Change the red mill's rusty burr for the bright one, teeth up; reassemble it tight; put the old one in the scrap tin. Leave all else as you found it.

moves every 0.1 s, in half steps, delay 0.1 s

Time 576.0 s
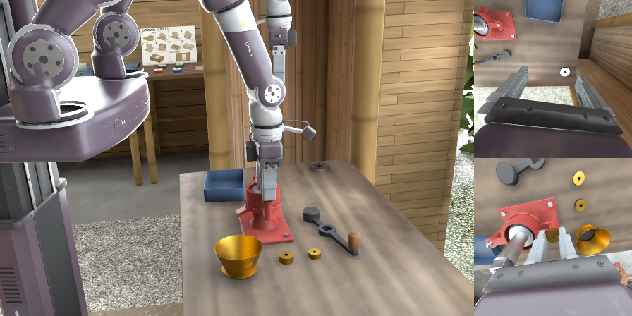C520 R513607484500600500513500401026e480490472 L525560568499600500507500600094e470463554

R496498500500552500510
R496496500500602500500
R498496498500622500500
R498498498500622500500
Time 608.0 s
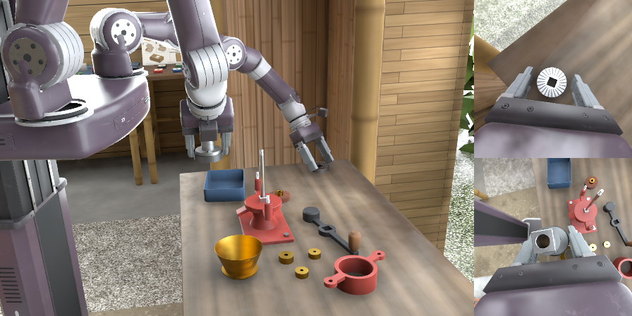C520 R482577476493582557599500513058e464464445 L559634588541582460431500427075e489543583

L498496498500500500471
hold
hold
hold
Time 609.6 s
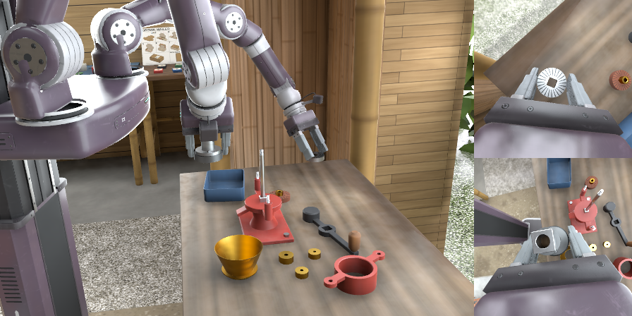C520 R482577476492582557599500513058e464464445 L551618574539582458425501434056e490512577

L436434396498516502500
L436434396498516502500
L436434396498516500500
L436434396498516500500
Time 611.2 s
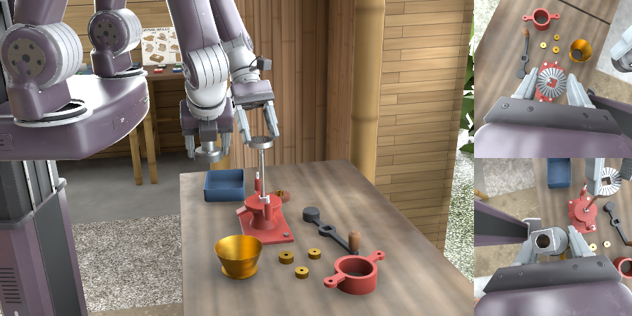C520 R482577476493582557599500513058e464464445 L510582499519582447406500466056e468472536

hold
hold
hold
hold
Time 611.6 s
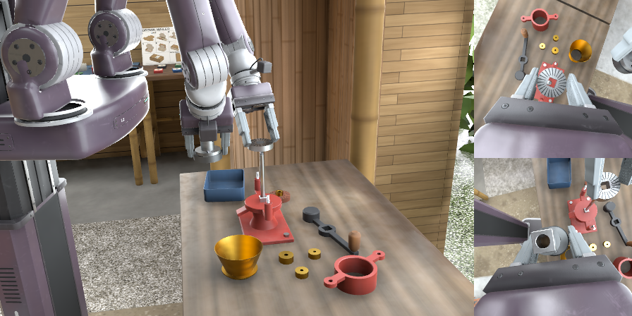C520 R482576476493582557599500513058e464464445 L510582499519582446406500466056e468473536

L498498502
L498498502
L498498502
hold
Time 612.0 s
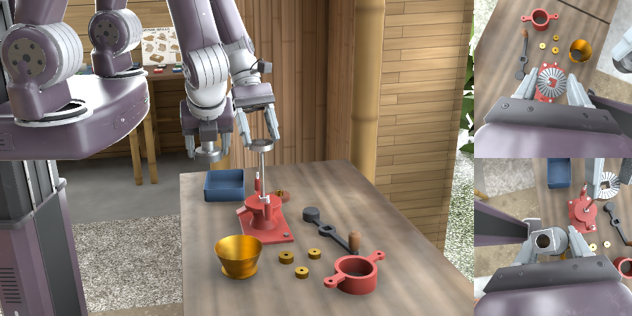C520 R482577476493582557599500513058e464464445 L510582499519582446406500466056e468473536

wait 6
L496498500
hold
hold
hold
L498500502500498500500
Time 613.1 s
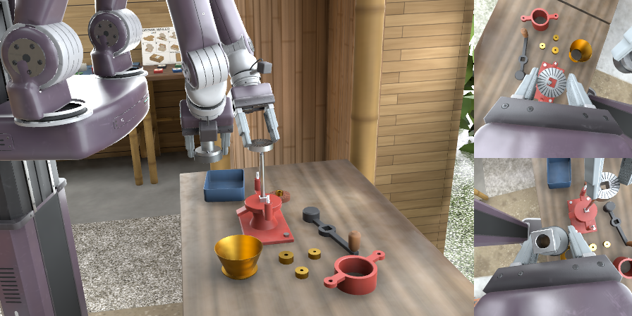C520 R482577476493582557599500513058e464464445 L510583499519582446406500466056e468473536

L498504502
L498510502
L498518502
L498522502
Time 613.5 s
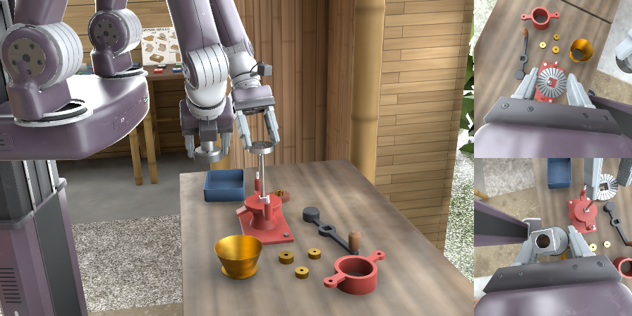C520 R482577476493582557599500513058e464464445 L510585499520582446406500466056e469474536

L498526500
L498540500
L498560500
L500578502494500502500
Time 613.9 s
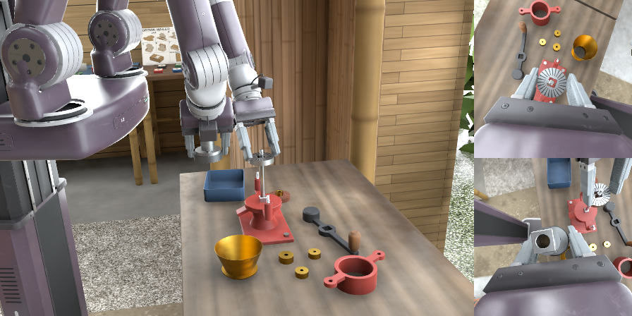C520 R482577476493582557599500513058e464464445 L510595499519582446406500466056e473483535

L500584504490500506500
L500570506484500510500
L500548508482500514500
L500526506488498510500
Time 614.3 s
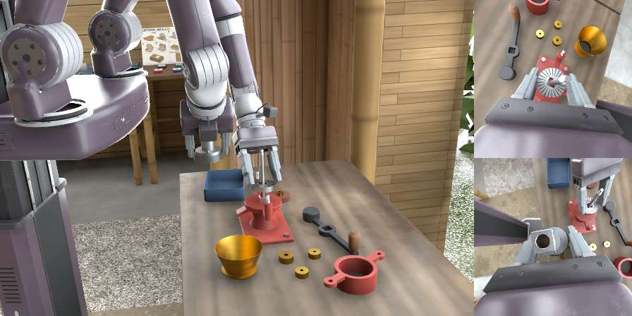C520 R482577476493582557599500513058e464464445 L511609499514578439406491466056e480496537

L498512502
L496504500
hold
hold
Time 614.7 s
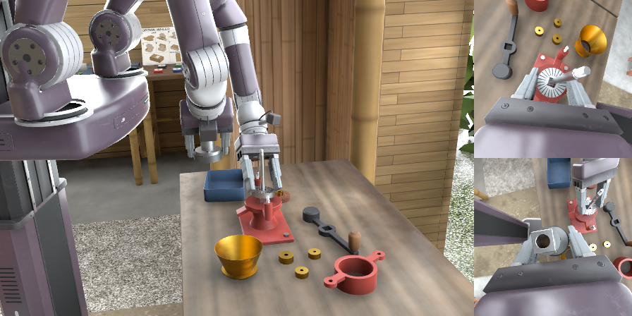C520 R482577476493582557599500513058e464464445 L511612500513576437407487466056e483501539

hold
hold
hold
L498496500498502500500
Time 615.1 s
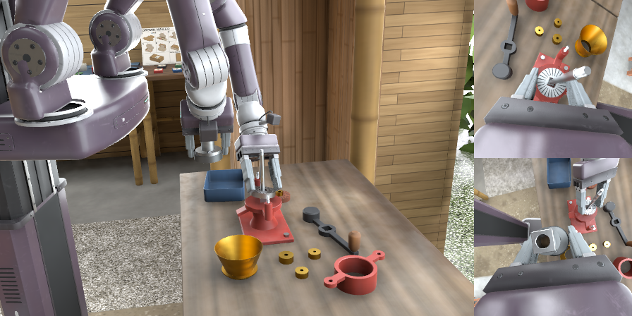C520 R482577476493582557599500513058e464464445 L511612500512576437407487466056e483501539

hold
hold
hold
L498498500
L498500500
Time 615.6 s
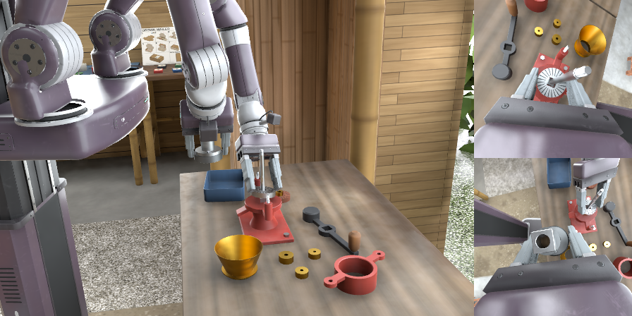C520 R482577476493582557599500513058e464464445 L511612500512576436407487467056e484501539

L498502500500502498500
L498504500
L498504500500500500500
L496502498
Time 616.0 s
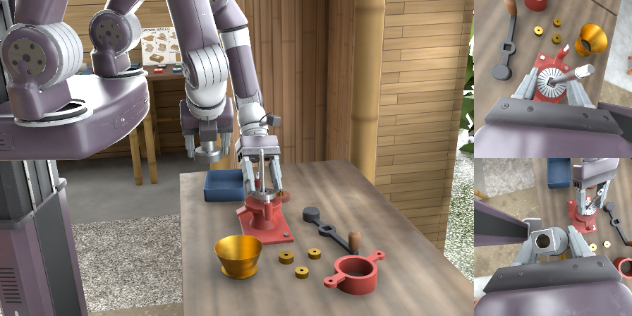C520 R482577476493582557599500513058e464464445 L511613500512576436406487468056e484502539

L496500496
L494498496
L494498498500500498500
L496502498504500496500
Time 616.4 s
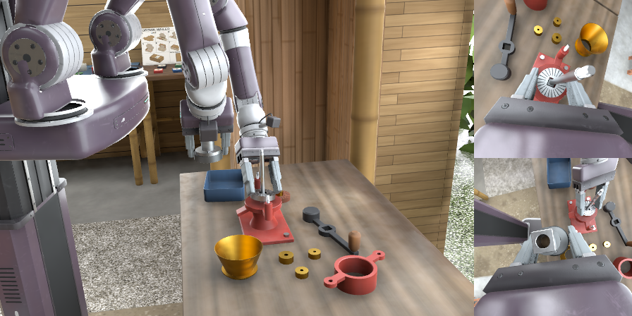C520 R482577476492582557599500513058e464464445 L511613499513576436406488467056e483503538

L496504498508500494500
L496506498512500492500
L496508500514500490500
L498506500512500490500
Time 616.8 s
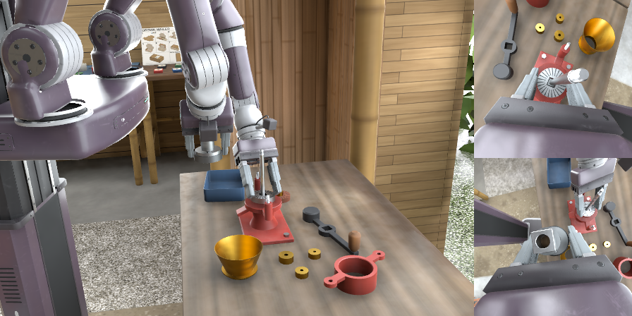C520 R482577476493582557599500513058e464464445 L510615499517580443406496466056e481502535

L498504500508500494500
L498504500
hold
hold
L496502500502500500510
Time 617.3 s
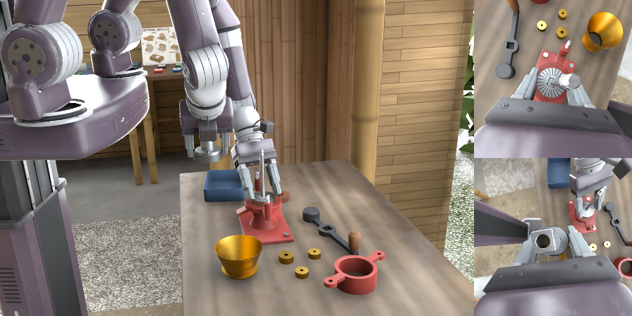C520 R482577476493582557599500513058e464464445 L510616499519582446406500466056e479502534

L496500500502500500520
L498496500500500498500
L498494502
L496486508
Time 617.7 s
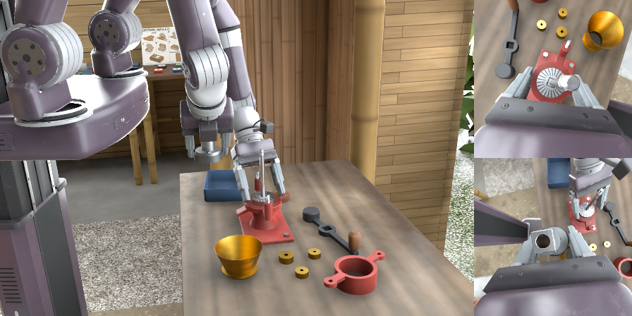C520 R482577476493582557599500513058e464464445 L510616499520582446406500466076e479502534

L492474516
L488454530
L484440544
L488440560
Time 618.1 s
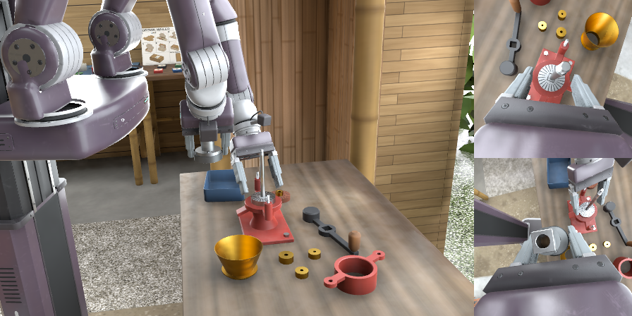C520 R482577476492582557599500513058e464464445 L509611503520582446406501466076e477497537

L494454576
L512492592500498502500
L528530604
L538552608500496502500
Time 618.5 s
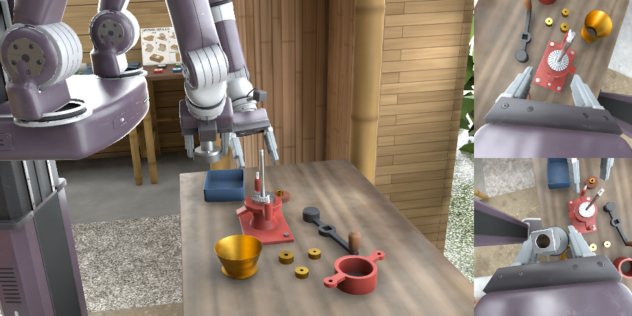C520 R482576476493582557599500513058e464464445 L509602518521582446406501466076e476489548

L540560608502494500500
L536558596
L528554576502496500461
L520546542
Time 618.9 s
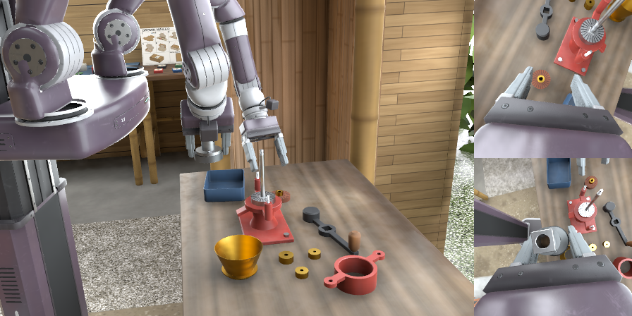C520 R482577476493582557599500513058e464464445 L518615541521581446407500463076e484504566

L514536510
L508520496
hold
hold
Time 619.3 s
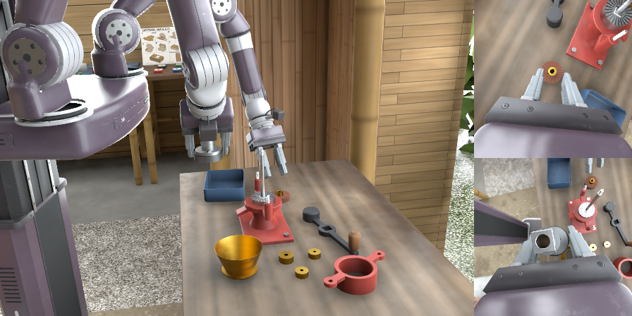C520 R482577476493582557599500513058e464464445 L521622544521582447407500462037e485509566

hold
hold
hold
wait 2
L498498498500500498500
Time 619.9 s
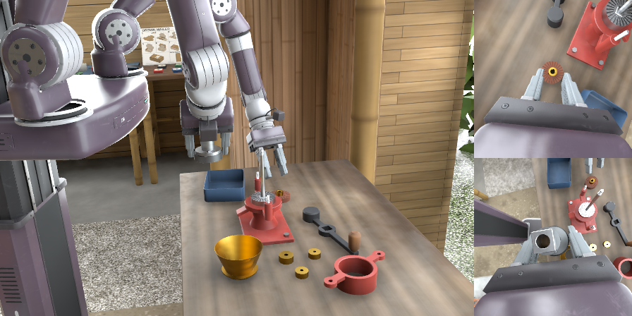C520 R482577476493582557599500513058e464464445 L521622544522582447407500462037e485509566

hold
L498498500
hold
L498500498
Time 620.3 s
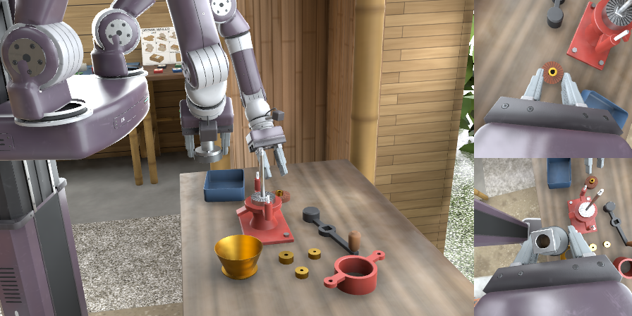C520 R482577476493582557599500513058e464464445 L521622544522582447407501462037e485509566

L500508492
L502516486
L506528478
L508534474
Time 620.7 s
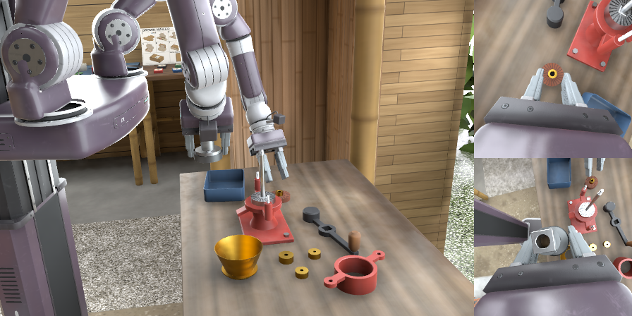C520 R482577476493582557599500513058e464464445 L521625542522582447407501462037e486511565

L508532476
L504522482
L500510490
hold
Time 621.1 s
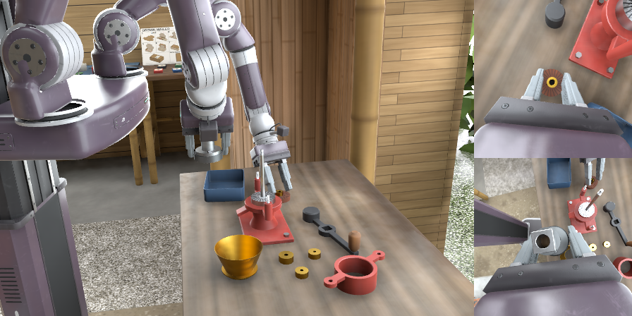C520 R482577476493582557599500513058e464464445 L523631537522582447407500462037e488518562

L498498500
hold
L498498500500500500475
hold
hold
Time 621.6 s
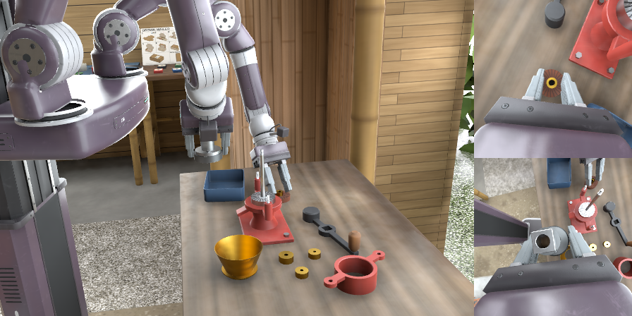C520 R482577476493582557599500513058e464464445 L523631537522582447407500462019e488518562

hold
hold
L498498500500500500492
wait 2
L498490498
L498476498
L498444498
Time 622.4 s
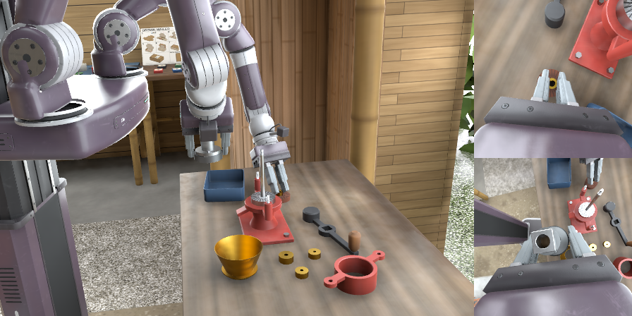C520 R482577476493582557599500513058e464464445 L523630537522582447408500462018e488516562

L496412494
L490388476
L482378456500500502500
L472382430
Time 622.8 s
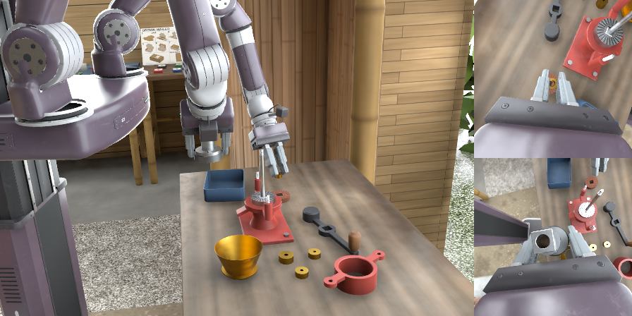C520 R482577476492582557599500513058e464464445 L522615536523582447408501462018e485502560

L464396410
L460406396
L460414394
L462426400
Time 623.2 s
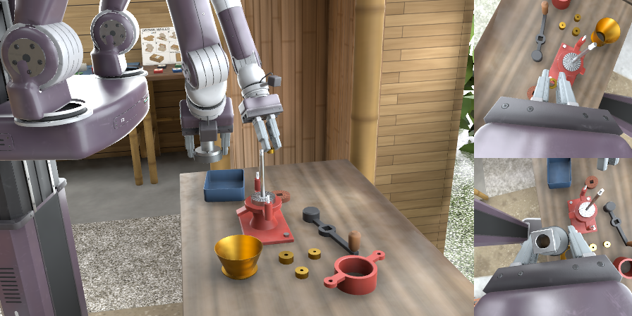C520 R482577476492582557599500513058e464464445 L516592519523583448408501461018e475481547

L468444414
L482474436
L496502458
L502510478
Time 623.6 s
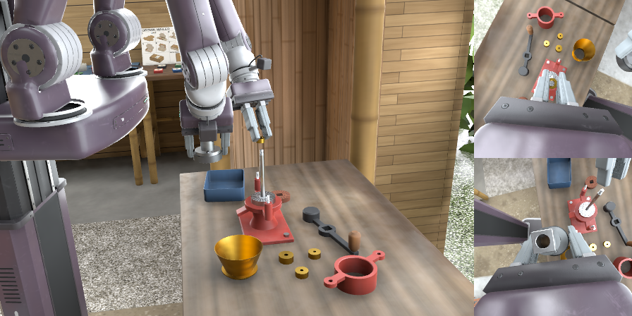C520 R482576476493582557599500513058e464464445 L510581500522583448408500462018e467473536

hold
hold
hold
L496498500498500498500
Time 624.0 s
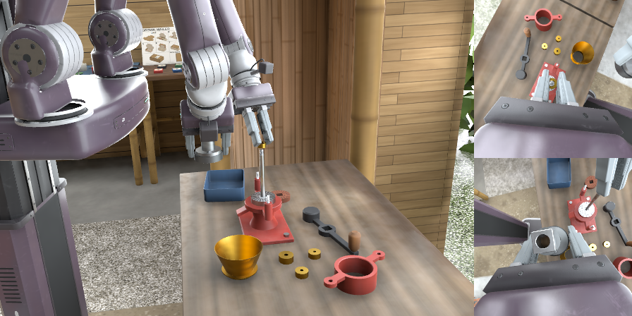C520 R482577476492582557599500513058e464464445 L511583498522582448408500462018e467473535

hold
hold
hold
L498500502
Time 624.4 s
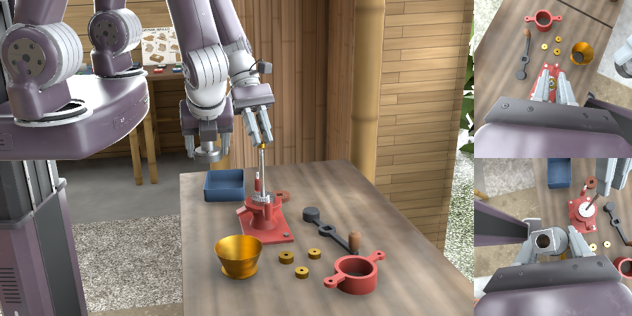C520 R482577476493582557599500513058e464464445 L511583498522582447408500462018e467473535

L498506502
L498514502
L500518500
L498522500
